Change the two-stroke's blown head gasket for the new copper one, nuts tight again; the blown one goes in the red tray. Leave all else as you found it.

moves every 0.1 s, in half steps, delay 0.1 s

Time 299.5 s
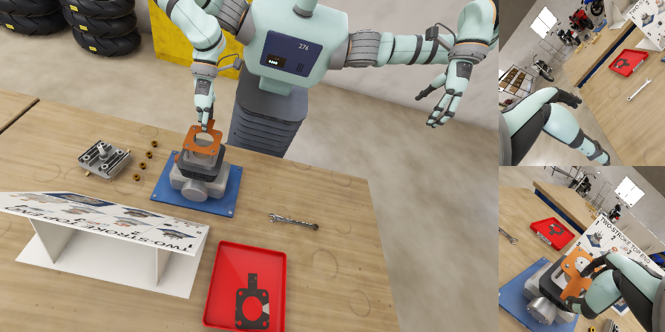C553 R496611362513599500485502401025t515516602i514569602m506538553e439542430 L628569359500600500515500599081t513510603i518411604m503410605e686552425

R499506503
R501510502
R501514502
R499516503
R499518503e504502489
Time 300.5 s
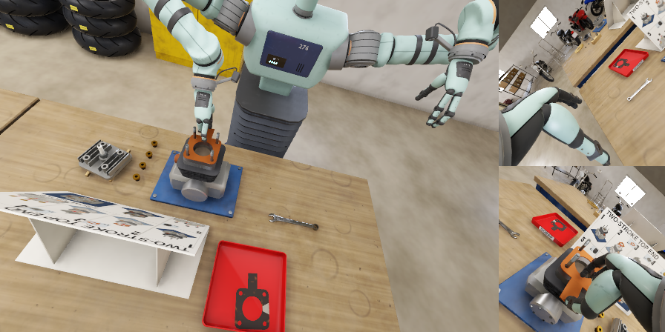C553 R497621362513599500485502401025t515516602i514569602m506538553e440545426 L629569359500600500515500599081t513510603i518411604m503410605e686553425

R499510503
hold
hold
hold
Rt500512497i500487498
Rt500501500i500501500
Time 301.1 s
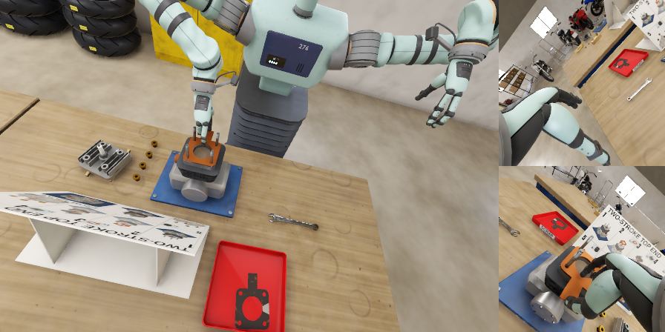C553 R496623362514599500485502401025t515516602i514569602m506538553e440546425 L629569359500600500515500599081t513510603i518411604m503410605e686553425

Rt500499501i500501502
R499496503500502500500
R499494503t500494502i500505504m500499502
R501490502500502500500t499490501i499507502m500500505
R501484502t499488501i499507501m500500505
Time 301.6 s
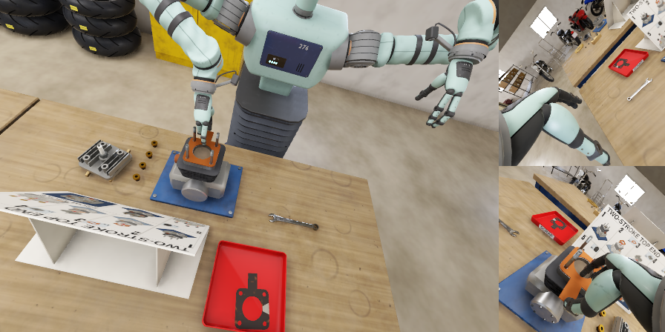C553 R496622362513599500484502401032t514511604i514575605m506537555e440545425 L629569359500600500515500599081t513510603i518411604m503410605e686553425

R499476503500502500500t499489501i499505500m500500505
R499464503499502503500t499492500m500500505
R501452502501502506500t499495500i499502500
R502442504501504508500t500497500
R502430504503504512500
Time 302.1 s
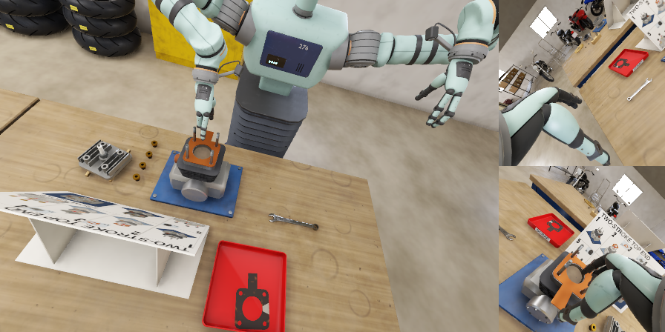C553 R496611362510600500482501402048t513498604i512580605m506537562e441541428 L628569359500600500515500599081t513510603i518411604m503410605e686553425

R503426501504502514500e521460508
R503428501503502512500e521460508
R501446502501502508500
R499476503500500504500
R499494503
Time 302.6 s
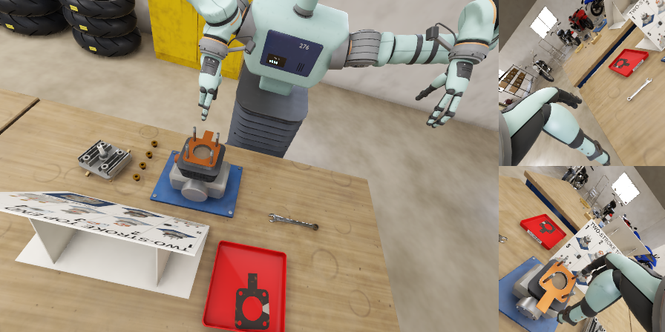C553 R497596363501600501480502402048t513498604i512581605m506537562e444533431 L629569359500600500515500599081t513510603i518411604m503410605e686552425

hold
hold
B503501500
B512503501
B519504501
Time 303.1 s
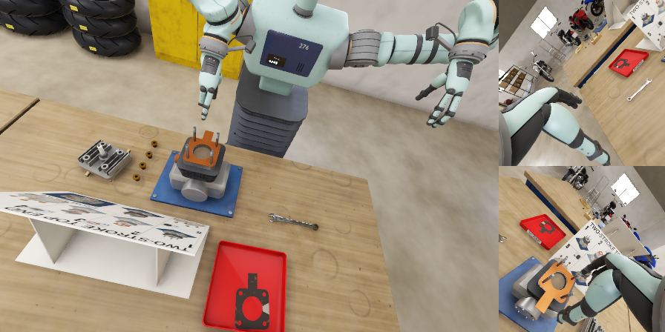C553 R497596362501600501480501402048t513498604i512581605m506537562e445533430 L629569359500600500515500599081t513510603i518411604m503410605e686552425

B517504501
hold
hold
hold
hold
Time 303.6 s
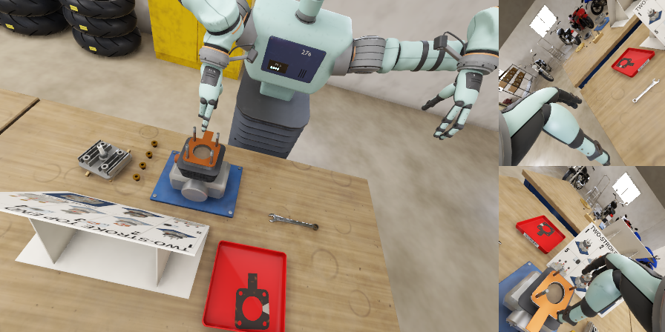C553 R498597355501600502480502402048t513498604i512581605m506537562e445533424 L630569352500600500514500599081t513510603i518411604m503410605e687552419

hold
hold
hold
hold
hold
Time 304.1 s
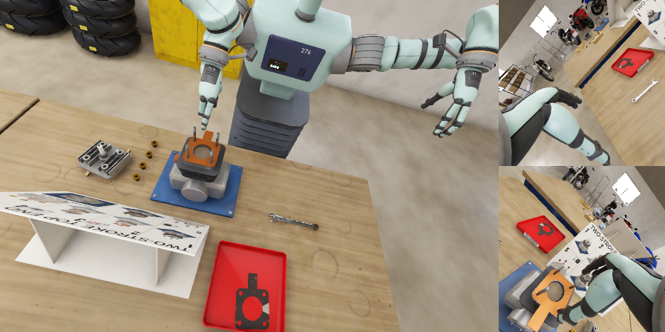C553 R498597355501600502480502402048t513498604i512581605m506537562e445533423 L630569351500600501514499599081t513510603i518411604m503410605e687552419

hold
Ri501501500m500499501
Rt500499500i502502500m499499506
Rt500496500i504505500m499504522
Rt500493499i506507499m499525537
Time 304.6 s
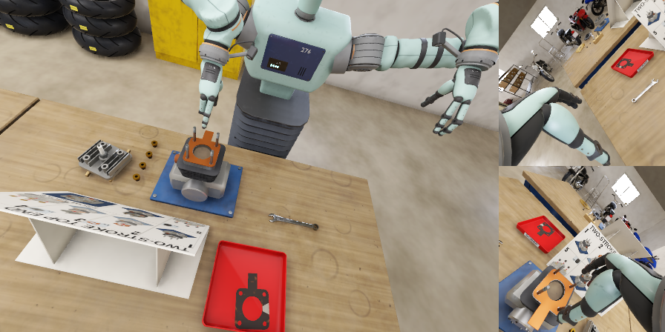C553 R498596356501600501480501402049t513497604i514582605m505536566e445533424 L629569352500600500514500599081t513510603i518411604m503410605e687552419

Rt500493499i506506499m500544535
Rm501544520
Rm501532506
Rm501516500
hold
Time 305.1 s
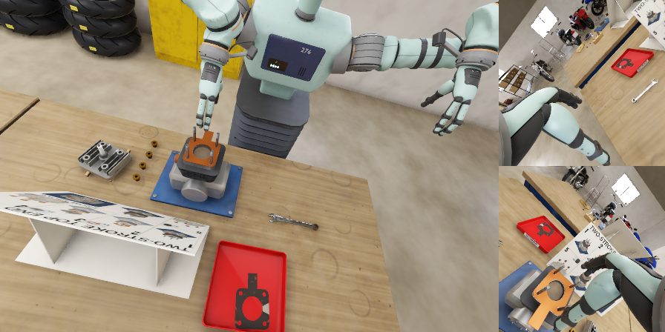C553 R498596356501600501480501402080t513489603i520589604m505586606e445533424 L630569352500600500514500599081t513510603i518411604m503410605e687552419

R496498502t500504501i500496501m500495500
R484498503t500509501i500491501m500488500
R467498504500502500500t500514501i500488501m500488500
R440498507500504500500t500513500i500488500m500488500
R415500507498504501500t500512500i500489500m500488500
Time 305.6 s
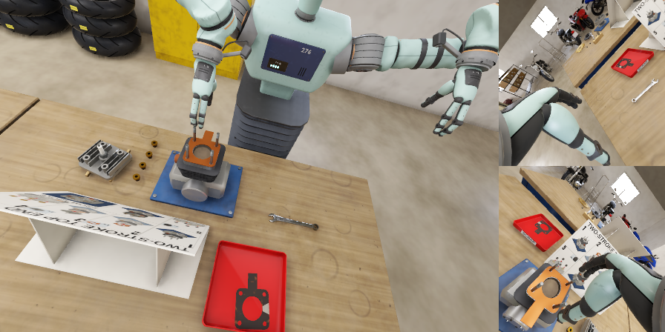C553 R492597356501600502479502402065t513500605i520578606m505577605e443534426 L630569352500600500514500599081t513510603i518411604m503410605e687552419

R395500509498504501500t500510500i500489500m500490500
R384500509500506500500i500496500m500495500
R381502508500506500500i500496500m500497500
R381502507499506503500t500505500m500497500
R379500507499506503500t500499500i500499500m500499500
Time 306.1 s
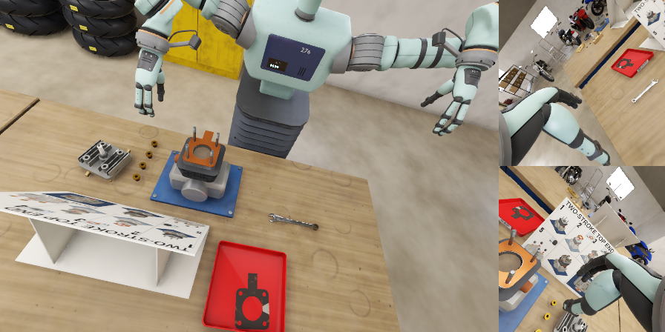C553 R462597357501600500475501403042t513512605i520567606m505566605e432547444 L629569352500600500514500599081t513510603i518411604m503410605e687552419

R380502509499508503500t499500500i500499500
R381504508499508503500t500499500
R388514508501506502500
R404534505501506502500
R427552504499508503500
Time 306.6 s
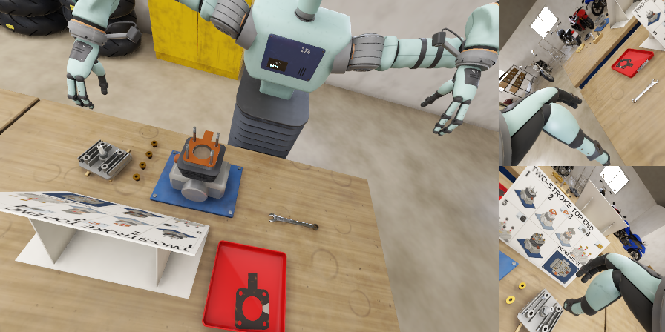C553 R429601358501600500469501405040t513513605i520566606m505565605e429556454 L629569352500600500514500599081t513510603i518411604m503410605e687552419

R453566503
R475576502498506501500
R492580501498506501500
R501580502498504501500
R503578501500504500500
